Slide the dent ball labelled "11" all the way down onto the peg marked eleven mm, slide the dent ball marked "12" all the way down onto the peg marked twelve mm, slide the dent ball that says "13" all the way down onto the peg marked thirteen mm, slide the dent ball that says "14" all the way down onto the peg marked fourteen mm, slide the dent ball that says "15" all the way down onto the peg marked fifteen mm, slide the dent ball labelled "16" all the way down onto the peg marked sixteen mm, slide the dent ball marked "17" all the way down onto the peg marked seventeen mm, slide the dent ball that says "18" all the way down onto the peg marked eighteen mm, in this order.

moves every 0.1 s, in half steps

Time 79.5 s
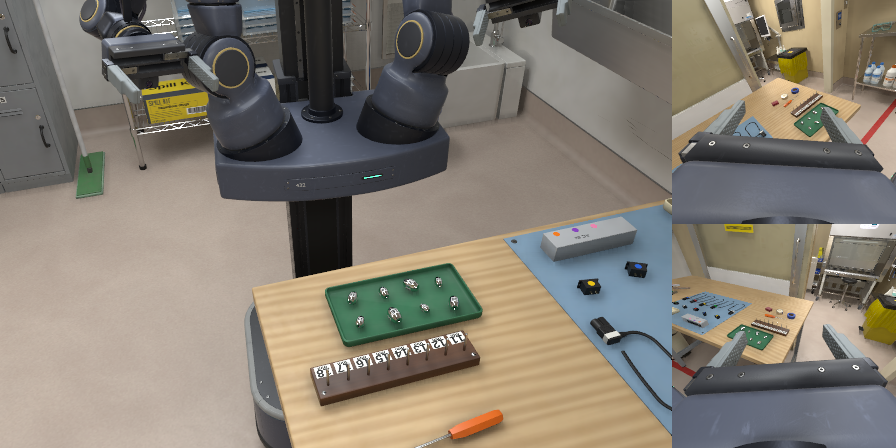C536 R440585444561519423424485436110e445516523 L563573465469520407413535536110e534530574

hold
hold
R501506498503500499500
R501514494507500499500
R503522490513498500500
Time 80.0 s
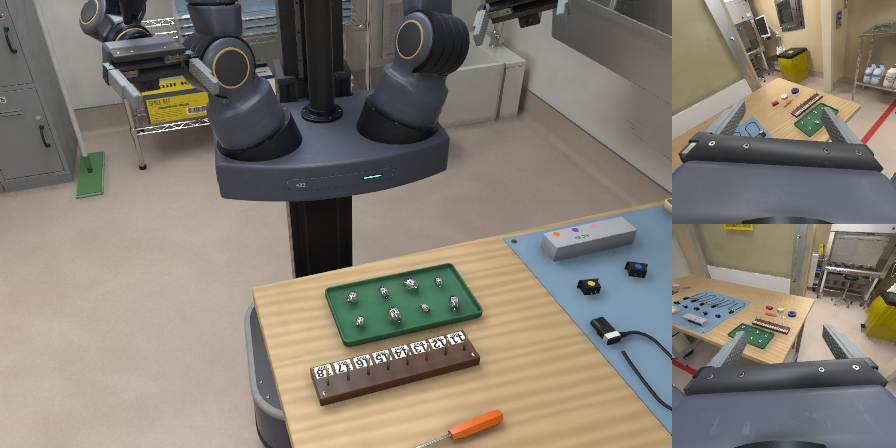C536 R440587443561521424424487436110e444516522 L563573465469520407413535536110e534530574

R503532486517498502500e474498494
R503540484520498501500e466498492
R505548480523498502500e461500485
R508556479527498504500e459500480
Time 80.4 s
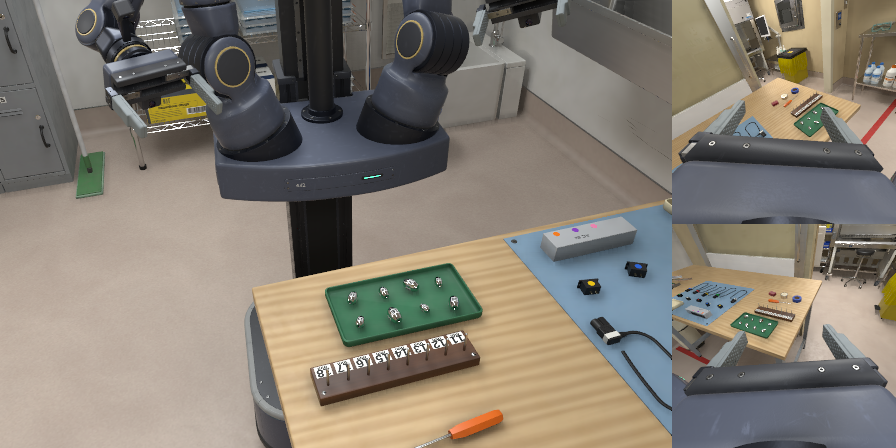C536 R441596439562533429426496433110e437515520 L562573465469520407413534536110e534531574

R511562478530498506500e454500475
R513566478532498507500e450502471
R517570475532496511500e446504465
R521574475531498513500
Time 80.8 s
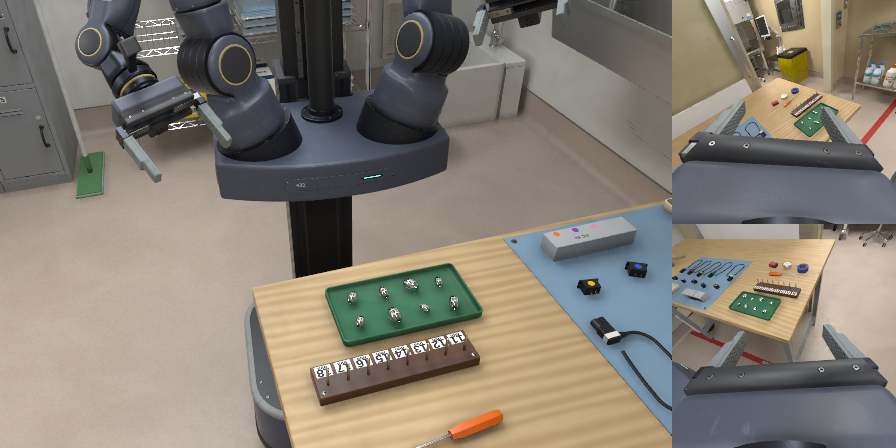C536 R444610434561552440427508432110e426516513 L562573465469520407413535536110e534530574

R524574474530498517500
R528572474529500519500
R531568473523500520500
R537564469521500521500
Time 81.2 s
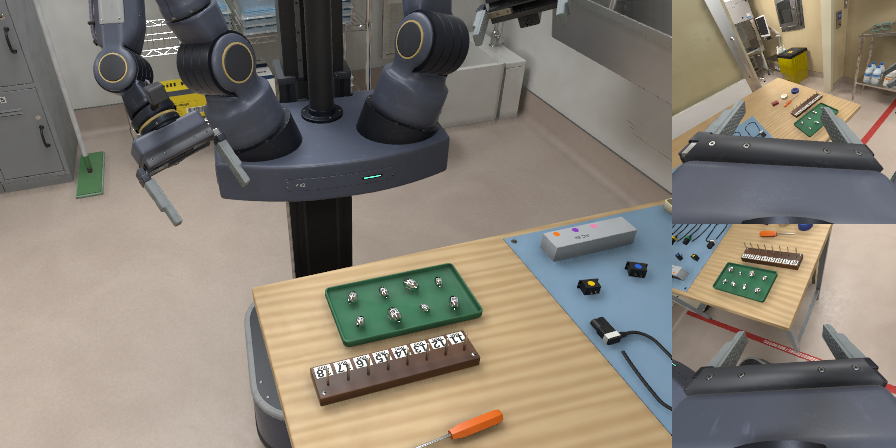C536 R450625429554569452426511433110e414518502 L562573465469520407413535536110e534530574

R541558467515502523500
R549548464509504522500
R556540463505504522500
R562530464499506520500
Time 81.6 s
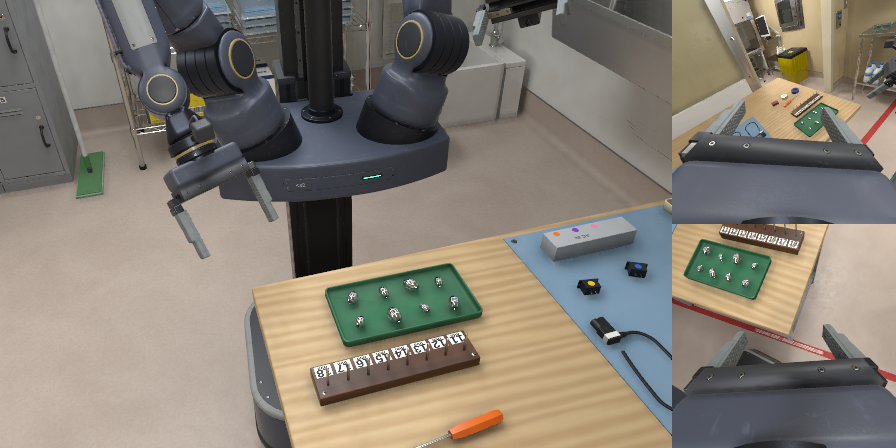C536 R461634421541580456424504435110e408524485 L562573465469520407413535536110e534531574

R569520463495508515500
R575510465490510511500
R580502468487512509500
R584494474484514506500
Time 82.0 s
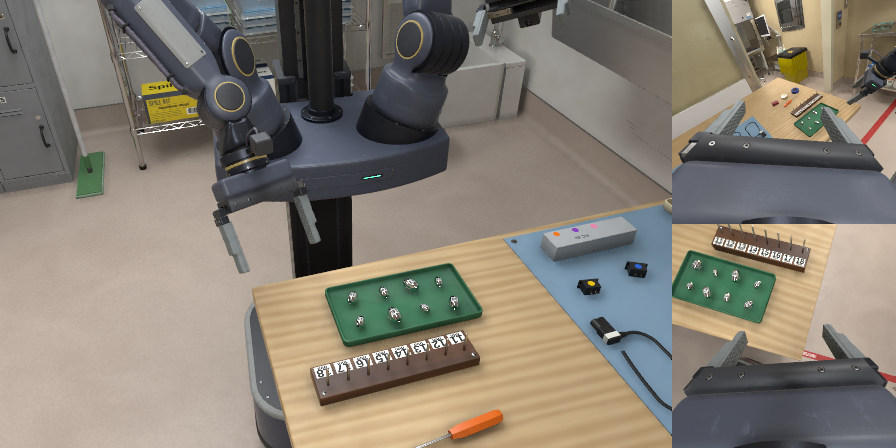C536 R477637413531580448419493441110e407532465 L562573465469520407413535536110e534531574

R583488480484514501500e533542418
R581482489484514497500e538544423
R576480495485516495500e542546427
R572476502484516492500e546546433
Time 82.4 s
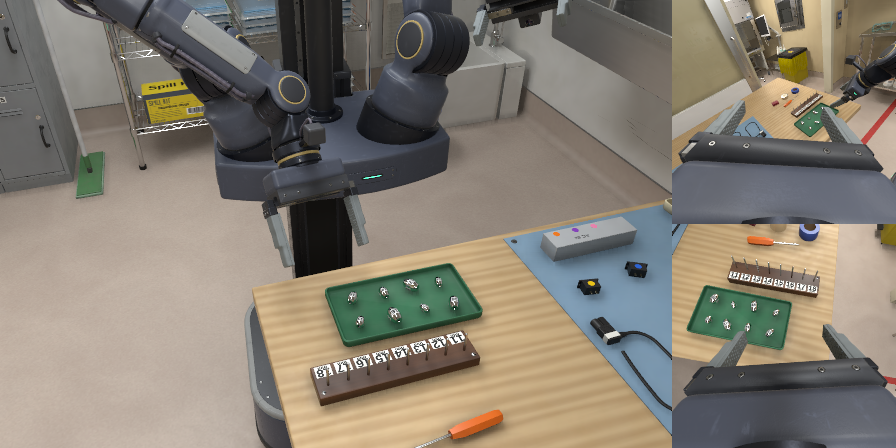C536 R493633411527573436413490452110e415541449 L563573465469520407413534536110e534530574

R567476508487516491500e550546440
R560474509487516489500e551544447
R554474513488516488500e551542454
R548476517490514488500e550540462
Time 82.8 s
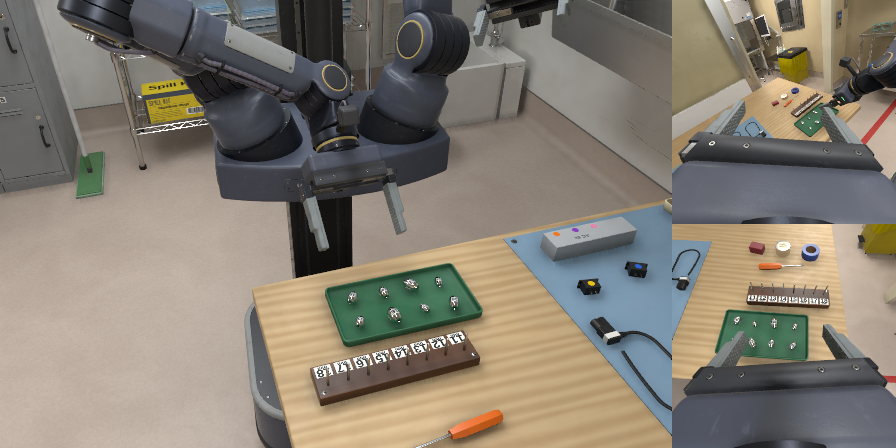C536 R506628413524565428408493463110e425550438 L563573465469520407413534536110e534530574

R540478519492514489500e549536468
R533480518492512489500e544532473
R527482518494510490500e539528479
R520484514495510493500e532524485
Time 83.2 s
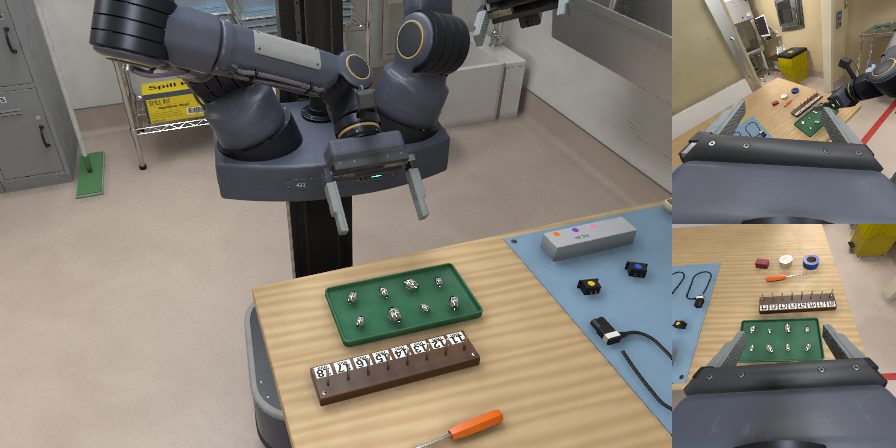C536 R512624416522560423404498471110e434557432 L563573465469520407413534536110e534530574

R514488513496508494500e528518489
R510492512497506496500e520516490
R505494507497502496500
hold
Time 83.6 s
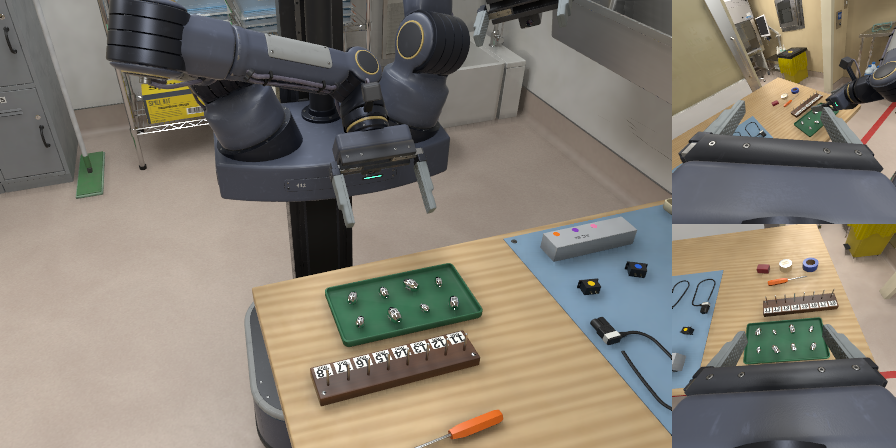C536 R514623418521557421403500474110e438560430 L563573465469520407413534536110e534530574

R499498502
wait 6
R498498504
hold
hold
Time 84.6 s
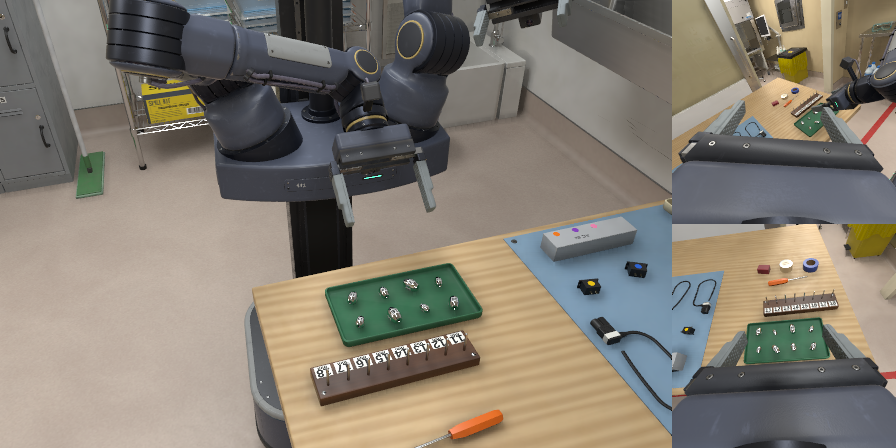C536 R514622418522557421403500474110e438560430 L563573465469520407413534536110e534530574

hold
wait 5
R502504496500496500460
R507512490500488500460
R519536474498480499460
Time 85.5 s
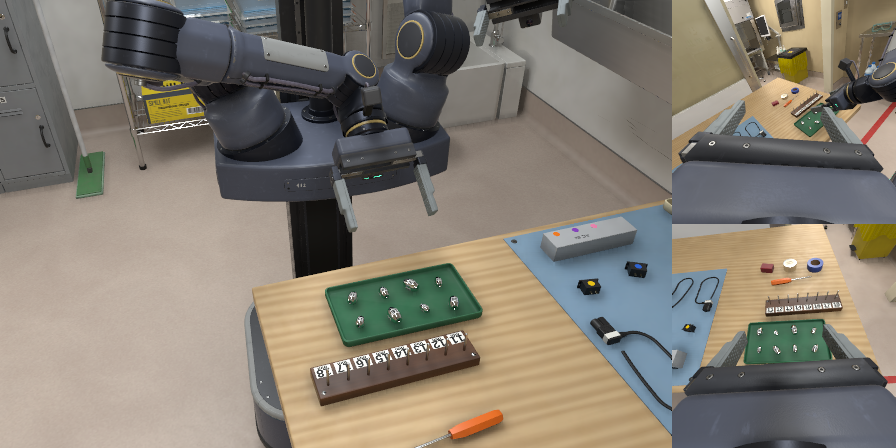C536 R516624416526557422405500469110e437561429 L563573465469520407413534536110e534530574

R534560459498474499500
R541574449498472499500
R541576449498472499460
R536570458498474499460
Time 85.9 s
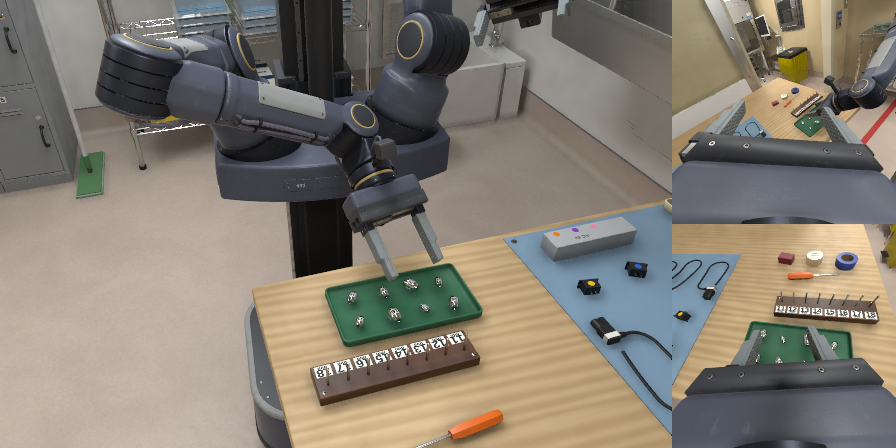C536 R524639406540556428413499451058e434571425 L563573465469520407413534536110e534531574

R529560468499476497460
R519540480499482497472
R506520492498488499500
hold
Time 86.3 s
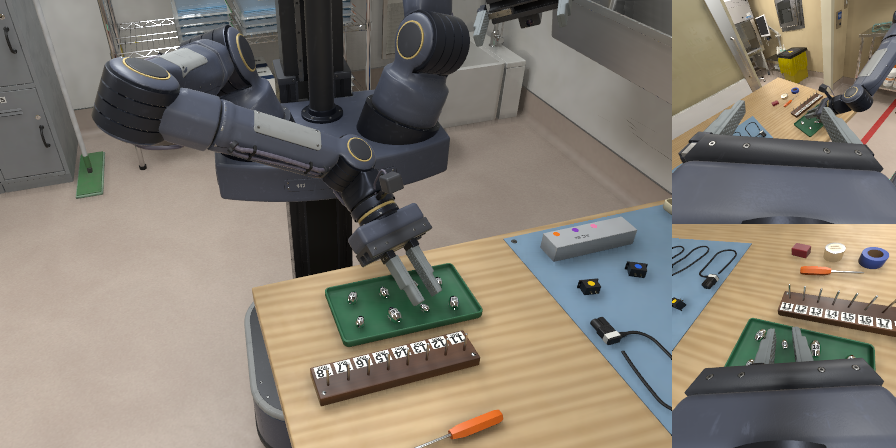C536 R527647402548555432419499442023e432579423 L563573465469520407413534536110e534530574

R499500502
hold
hold
R499504502501492498500
R501510503501486498500
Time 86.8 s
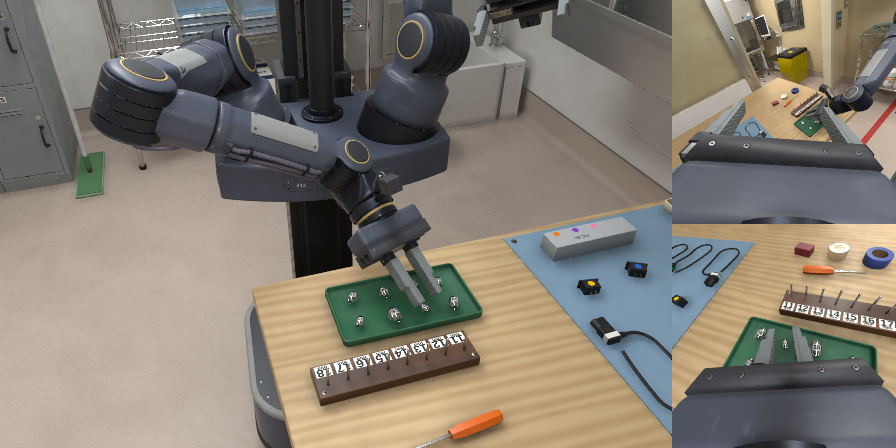C536 R527648402551555434421500439023e431579423 L563573465469520407413534536110e534530574

R499516502501484498500
R501518503500488500500
R499518502500492500500
R501514503
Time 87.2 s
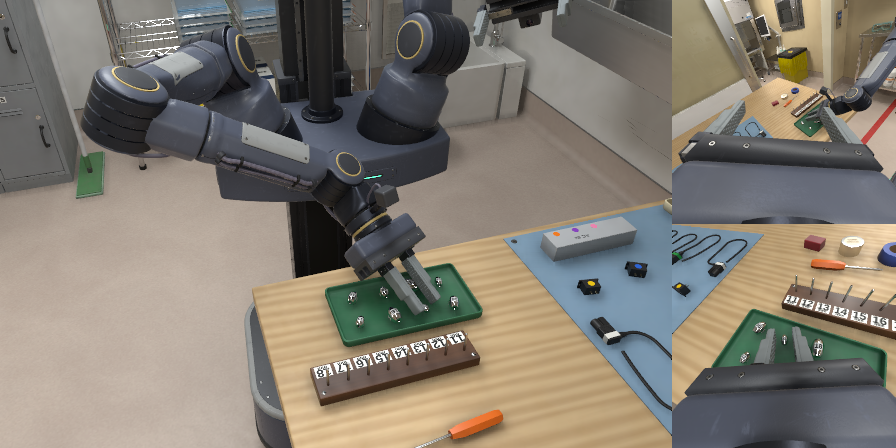C536 R527652402556555438426500433023e428581423 L563573465469520407413534536110e534530574

R499506502
hold
hold
R499498502500500500485
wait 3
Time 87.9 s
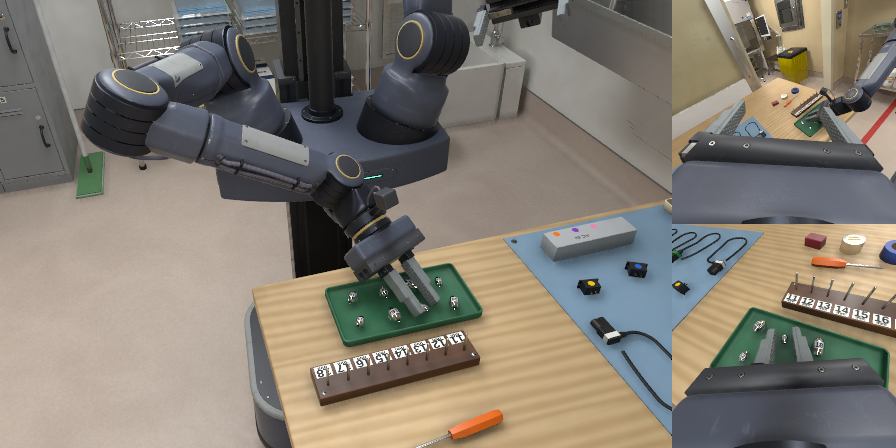C536 R527652402556556438426501433022e427582423 L563573465469520407413534536110e534530574

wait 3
R499500502500500500497
hold
hold
R498494499505504498500
R498486499511510496500
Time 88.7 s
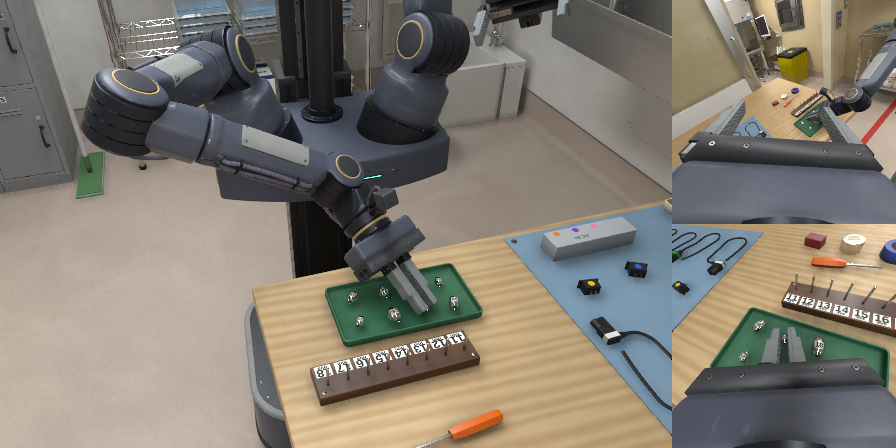C536 R527652402556556439425502434010e427582423 L563573465469520407413534536110e534530574

R498474499518518495500
R497470501525522494500
R500468500529524492500
R499470497529526492500
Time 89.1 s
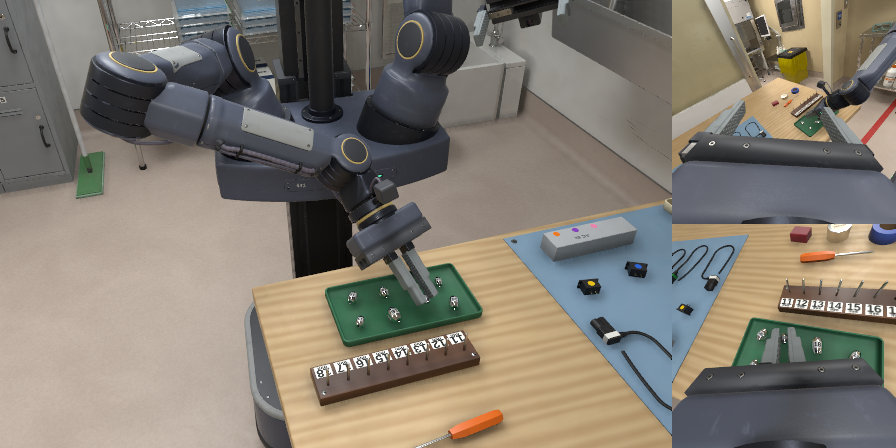C536 R527647402550563441417515447010e428576425 L563573465469520407413534536110e534530574

R500472496529526492500
R502474492530526493500e505486504
R503478490530526493500
R503480488529526492500
